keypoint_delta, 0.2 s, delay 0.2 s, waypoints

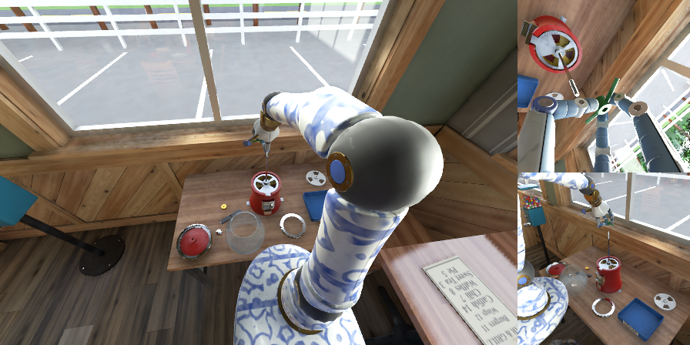R 15 434 562, -13 84 54, -18 -55 81, 13, tips 0 -17 133, 12 5 150, -13 5 150. Base. Head -7 49. Camera 882, 0 75 66, 100 0 0

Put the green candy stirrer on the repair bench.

R471515521491493508494507486t500502499i485494493m515494493 B500500500
